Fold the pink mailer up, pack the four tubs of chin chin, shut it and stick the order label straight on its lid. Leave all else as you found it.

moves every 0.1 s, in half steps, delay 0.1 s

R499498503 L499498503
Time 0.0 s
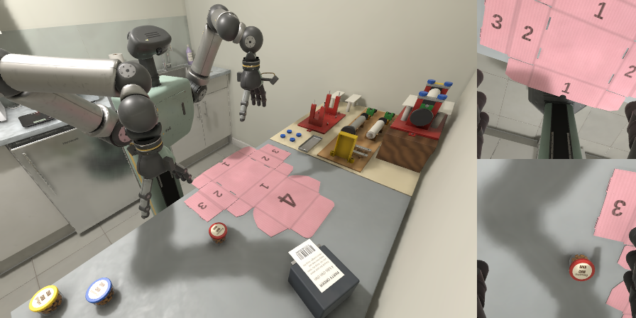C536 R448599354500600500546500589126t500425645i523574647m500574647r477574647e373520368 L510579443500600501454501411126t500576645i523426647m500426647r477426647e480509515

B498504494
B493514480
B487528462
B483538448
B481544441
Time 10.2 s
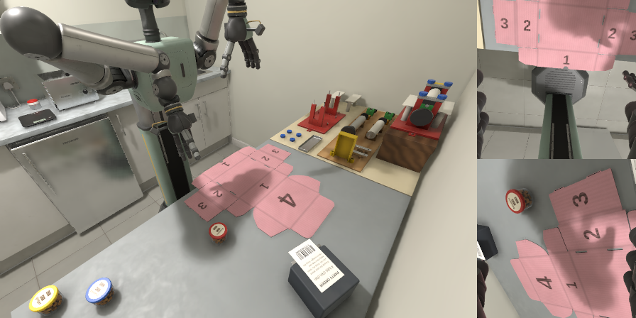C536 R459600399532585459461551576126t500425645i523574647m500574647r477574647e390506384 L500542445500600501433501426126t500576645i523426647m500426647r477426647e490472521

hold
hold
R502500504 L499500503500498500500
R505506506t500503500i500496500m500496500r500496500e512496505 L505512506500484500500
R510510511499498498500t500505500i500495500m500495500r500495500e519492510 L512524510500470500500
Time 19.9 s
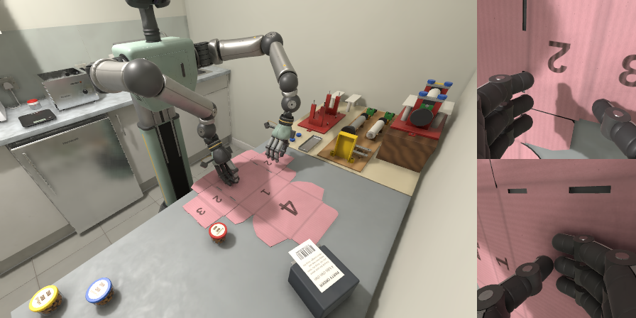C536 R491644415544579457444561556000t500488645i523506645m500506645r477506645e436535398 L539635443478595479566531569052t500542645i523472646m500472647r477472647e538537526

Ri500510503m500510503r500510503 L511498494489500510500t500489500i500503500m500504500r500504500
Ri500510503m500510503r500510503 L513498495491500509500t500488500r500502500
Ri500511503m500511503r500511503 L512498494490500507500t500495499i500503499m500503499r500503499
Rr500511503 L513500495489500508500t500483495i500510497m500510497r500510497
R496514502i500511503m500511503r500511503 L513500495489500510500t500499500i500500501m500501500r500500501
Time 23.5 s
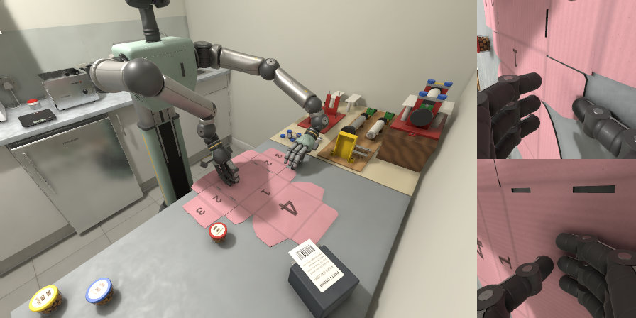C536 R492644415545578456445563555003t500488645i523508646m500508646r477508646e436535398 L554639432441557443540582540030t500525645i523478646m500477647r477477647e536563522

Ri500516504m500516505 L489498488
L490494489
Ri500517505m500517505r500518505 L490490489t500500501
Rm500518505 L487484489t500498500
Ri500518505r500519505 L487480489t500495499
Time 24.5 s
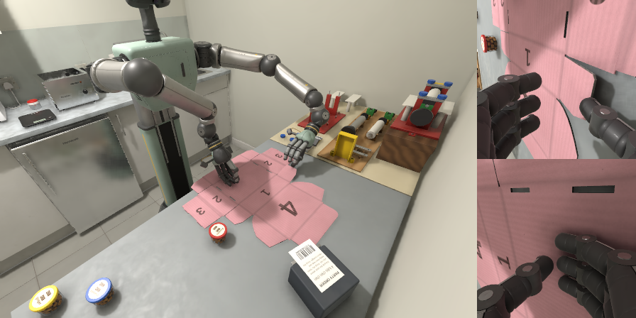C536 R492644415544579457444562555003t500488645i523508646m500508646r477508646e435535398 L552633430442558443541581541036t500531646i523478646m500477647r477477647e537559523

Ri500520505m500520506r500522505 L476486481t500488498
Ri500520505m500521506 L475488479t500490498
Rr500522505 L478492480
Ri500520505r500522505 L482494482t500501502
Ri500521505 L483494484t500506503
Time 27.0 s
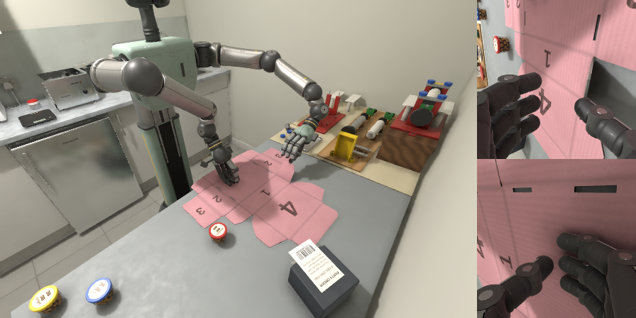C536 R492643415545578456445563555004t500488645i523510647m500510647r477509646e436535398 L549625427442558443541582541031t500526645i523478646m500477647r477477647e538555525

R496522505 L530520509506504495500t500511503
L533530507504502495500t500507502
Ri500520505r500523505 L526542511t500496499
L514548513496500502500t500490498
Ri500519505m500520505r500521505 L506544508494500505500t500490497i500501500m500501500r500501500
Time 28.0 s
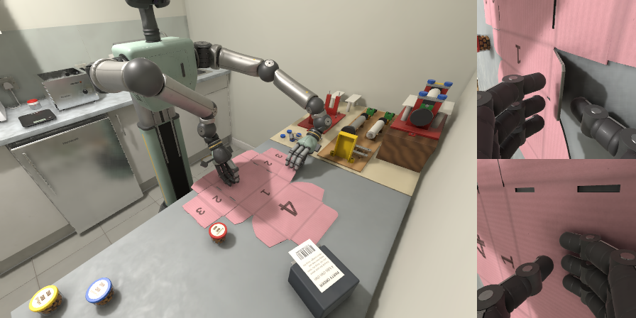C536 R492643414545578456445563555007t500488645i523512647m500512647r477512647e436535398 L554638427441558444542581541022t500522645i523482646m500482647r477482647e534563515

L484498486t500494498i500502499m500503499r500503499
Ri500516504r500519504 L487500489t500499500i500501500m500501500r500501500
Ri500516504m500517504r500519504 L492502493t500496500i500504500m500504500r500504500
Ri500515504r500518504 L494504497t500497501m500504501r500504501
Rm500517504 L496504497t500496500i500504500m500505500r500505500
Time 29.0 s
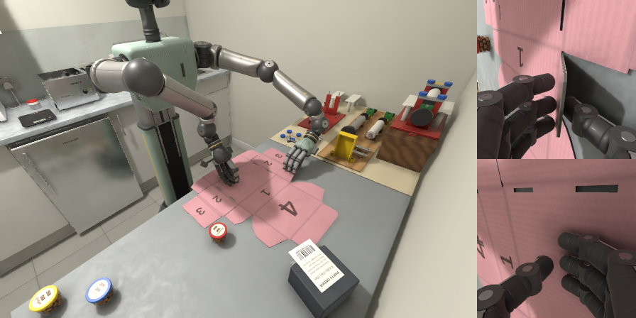C536 R492643415544578456445563555005t500488645i523511647m500511647r477511647e436535398 L550639424441558444542581541002t500513645i523490646m500493647r477493647e534564515

Ri500514504r500518505 Li500504500m500501500r500501500
Rm500516504r500517505 Li500504501
Lt500491497i500502499m500504498r500504498
Lt500483493i500505497m500508496r500508496
Ri500514504m500516504 Lt500478489i500508495m500511495r500512495
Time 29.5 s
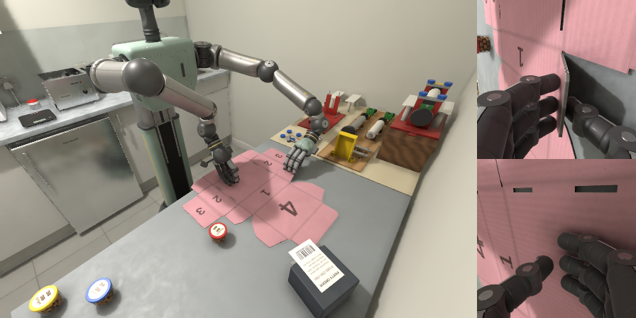C536 R492643415545578456445563555005t500488645i523510647m500510647r477510647e436535398 L550639424441558444542581541000t500512645i523494646m500495646r477495647e534564514

Lm500512495r500512495
L500502500t500481490
Lr500512494
hold
Ri500514503r500518504
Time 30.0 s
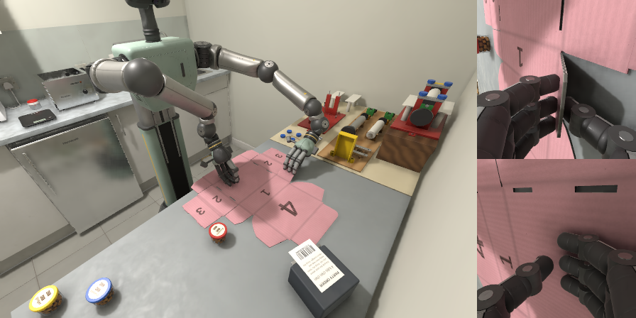C536 R492643415545578456445563555005t500488645i523510647m500510647r477510647e436535398 L550639424441558444542581541000t500510644i523495645m500495646r477495646e534564514

hold
Rm500516504 L496498502495502496500
Ri500514504 L493492508485508488500
Rr500518505 L491488514476512483500
L490488514472514481500
R495522503 L490488514471516479500
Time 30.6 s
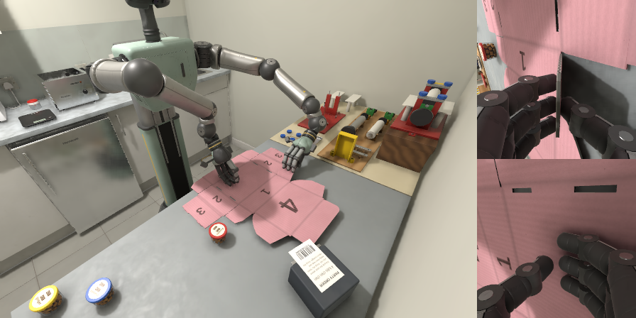C536 R492643415545578457445562555005t500488645i523510646m500510646r477510646e436535398 L549638425443556440552581527000t500510644i523493646m500495647r477497646e536563521

L491488514473518478500i500511495m500512494r500508496
R494522501501502502500 L491492514475520479500
L493494513476522481500i500514494r500505498
L492494511475524479500i500516492
Rr500517505 L491494514475526479500
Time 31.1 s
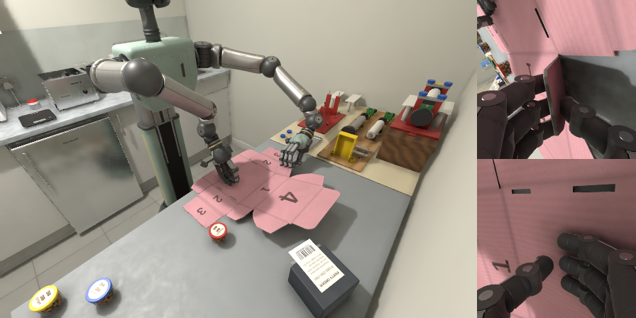C536 R492643415545578457445562556005t500488645i523510646m500510646r477510646e435535398 L548636428442552437568573497000t500510644i523489648m500495647r477500644e538562530

L491494514477526478500i500518491r500502500
L492496511479526477500
L493498508481528476500i500520490r500499500
Ri500514505 L493498508483528475500
L493498508483528475500i500522489
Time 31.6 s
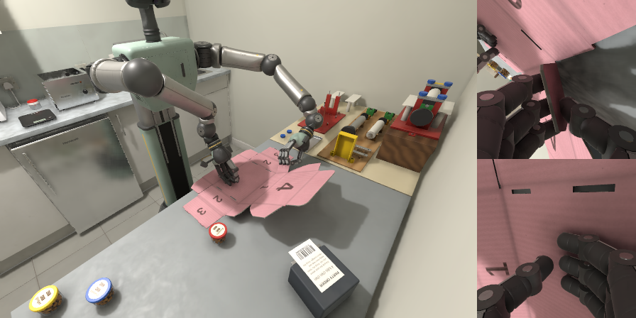C536 R492643415545578457445562555005t500488645i523510646m500510646r477510646e435535398 L546635431439551440578554468000t500510644i523487649m500495647r477501644e539560531

L492498506483528475500t500482491i500522489m500512494r500505497
Rm500515505 L494498505484526474500
L493498504487524471500
L493498504487522466500e502460495
L491498505485522467500i500523488r500502499e500464500
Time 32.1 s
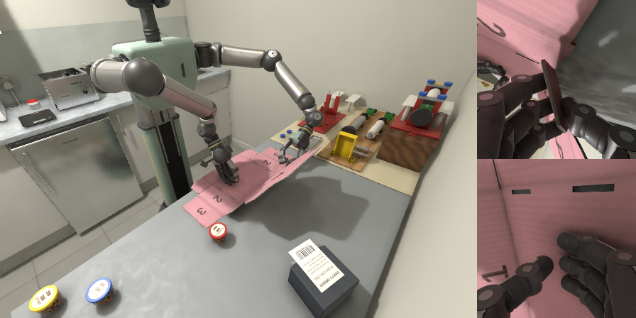C536 R492643415545578457445562556005t500488645i523510647m500510647r477510647e436535398 L545635433439557445578529445000t500511644i523486649m500495647r477503643e539555530

Rr500516505 L491498505485520467500e503472505
L490498503487520466500e503480510
L490500503487518466500e503484514
L488500506487512466500e505486531
Ri500515504 L486502507486508464500e506490542
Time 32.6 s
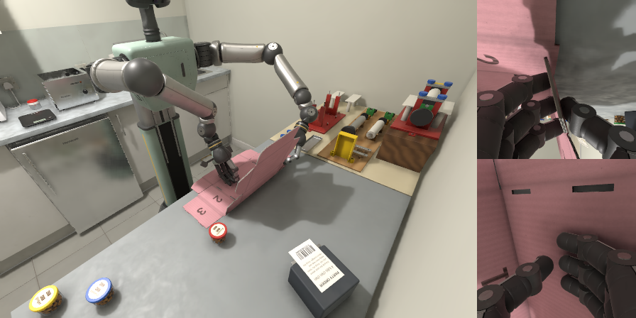C536 R492643415545578457445562556005t500488645i523510647m500510647r477510647e436535398 L544636435449566444572497431000t500511644i523488648m500495646r477502643e540548534

L486502507485506463500e503492544
L486504507485504463500r500502500e504498547
Ri500515503 L486506507484504465500e501506545
L486506507484502465500
L486508507484498465500
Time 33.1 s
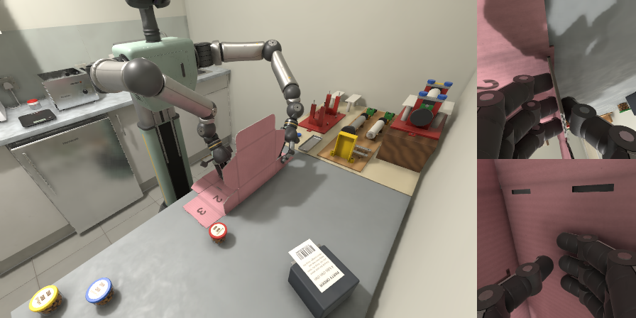C536 R492643415545578457445562556004t500488645i523510647m500510647r477510647e435535398 L541636437469569435563464431000t500511644i523489647m500495646r477501644e541547547

L484512508484496465500
Rm500516504e505518502 L485514510482494466500e495528546
L485516510482494466500i500519491e493536547
L487518509482492466500e493534531
L491516505486492473500
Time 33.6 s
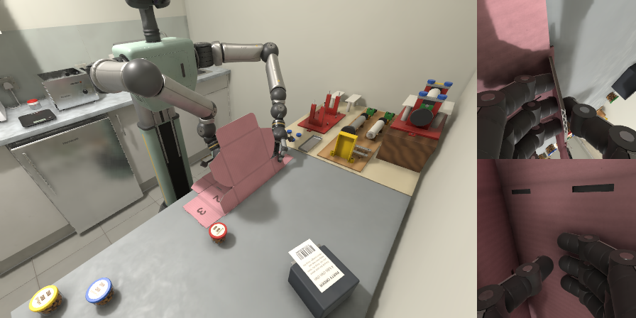C536 R492643415545578457445562556004t500488645i523510646m500510647r477510647e435535398 L538638440492562422550435443000t500511645i523490647m500496646r477501644e540552560

Ri500514504 L496512500494496489500
L502506495504498507500
L506502490514500522500i500516492m500510496r500505498
L510498488520504530500
L511498487521504532500
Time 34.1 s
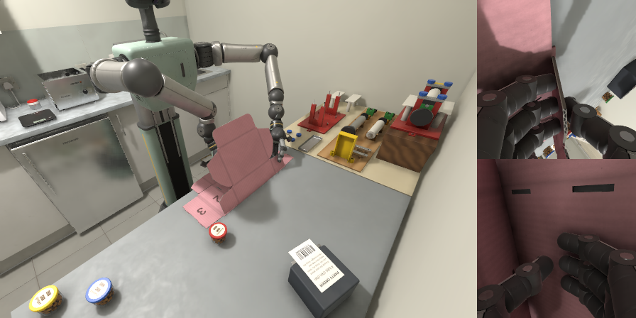C536 R492643415545578457445562555005t500488645i523510646m500510647r477510647e435535398 L538638440491562422553437444000t500511645i523492646m500496646r477500644e539553561

Rr500516505 L511498487519502533500
L510498488520504535500r500507497
L510498488520502535500
L509498486519496535500i500513493r500508495
Ri500514505 L507498487518494534500
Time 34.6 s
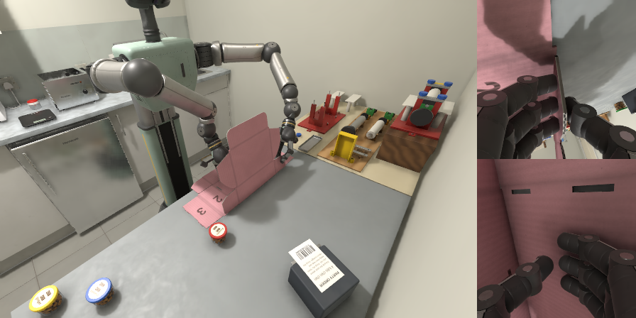C536 R492643415545578457445562556004t500488645i523510646m500510647r477510647e435535398 L541636437469569434566467433000t500511645i523493645m500496646r477499646e541550551

L506498490516492535500i500512494r500510494
L505498488516492535500
L505498488516492535500i500511496r500511494
L505498488515492533500t500489496i500506498m500506498r500506497
L503498489512490528500t500499500i500501500m500501500r500501500
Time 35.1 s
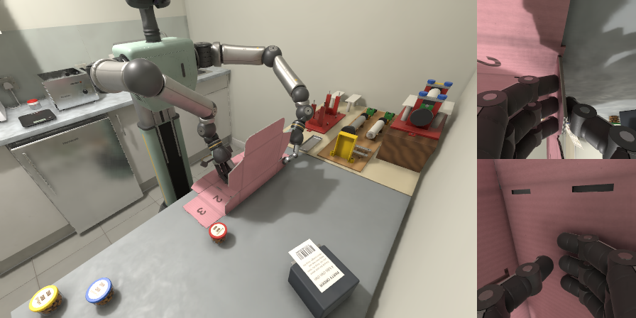C536 R492643415544578457445562556005t500488645i523510647m500510647r477510647e435535398 L543636436451566443576500435000t500512645i523495644m500496646r477498645e541553540

L501498493511488521500t500500499i500499500m500499500r500499500
L499498494510488520500t500500499
Ri500514504r500516504 L498498492510486520500t500498499m500500499r500500499
L499498494510484520500
L498496496508482520500t500501499i500498500m500497500r500497500
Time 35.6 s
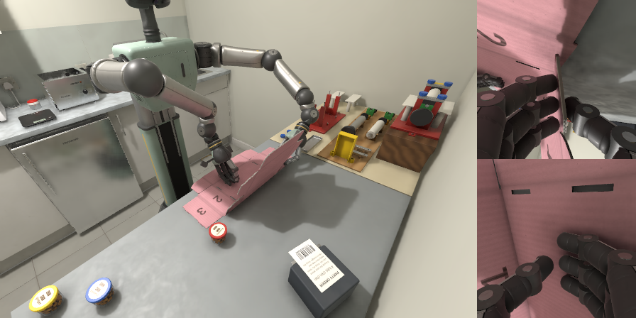C536 R492643415544578457445562556005t500488645i523510647m500510647r477510647e435535398 L544635434445562444581523446001t500514645i523492645m500495646r477497645e540556535

L496494497509476522500t500506499i500492500m500491500r500490501
Rm500516503 L494494497509474522500t500511499i500486501m500486500r500484501
L493494499509474522500t500514499i500484501m500485500r500483501
L493494499509474522500t500517500i500486502m500485501r500484501
Rm500515504 L495494498509474522500i500488501m500487501r500486501
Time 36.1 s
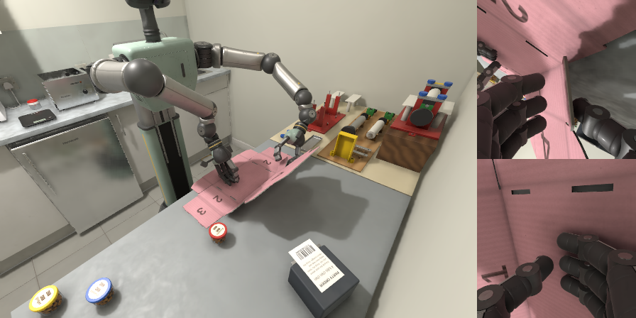C536 R492643415544578457445562556005t500488645i523510647m500510646r477510647e436535398 L543633433446555437584544467026t500525644i523478646m500481646r477482646e540561540

L495494498508472523500t500510500i500489500m500488500r500488500
L492494497507472521500t500504500i500493500m500492500e497514533
L492494497508474520500i500497500r500495500
Rm500515505 L494494497509474522500t500499500
L492494497509474522500
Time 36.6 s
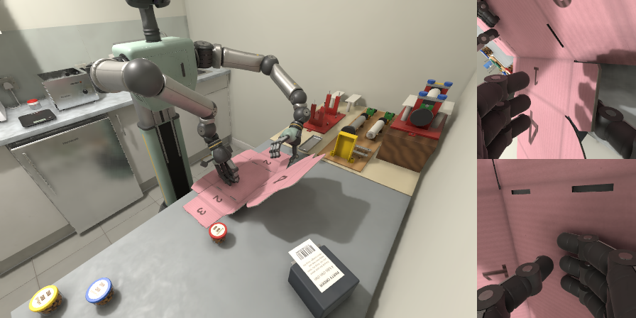C536 R492643415544578457445562556005t500488645i523510647m500510646r477510647e436535398 L541631433452550428578563493050t500536644i523467646m500468647r477468646e539565549

L493494499509474522500t500499501
L495494498507478517500
Rm500514505 L496496497503490510500
Lt500499500
L499500498500500500500
